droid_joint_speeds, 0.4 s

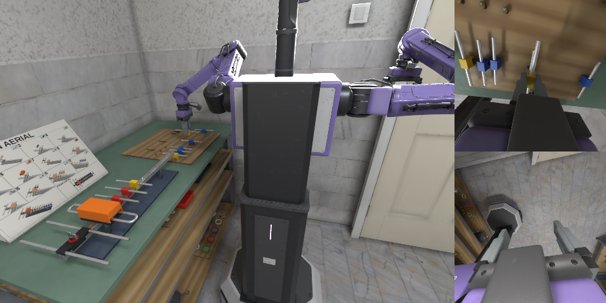R joints 80 104 126 123 -16 -144 79, 322 -442 1066, 0 0 -100, 0 -100 0, 94. L joints 122 -6 -64 121 89 -66 3, 296 527 879, 0 0 -100, 100 -6 0, 17. Torso joints 705. Base. Camera -732 -41 1315, 85 28 -45, 28 -96 -5

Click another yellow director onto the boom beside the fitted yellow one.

[-0.01, -0.01, 0.01, 0.00, 0.00, -0.01, 0.01, 0.00, 0.15, 0.36, -0.61, 0.37, -0.09, -0.09, -0.80, 1.00, -0.001, 0.000, 0.000, 0.000]
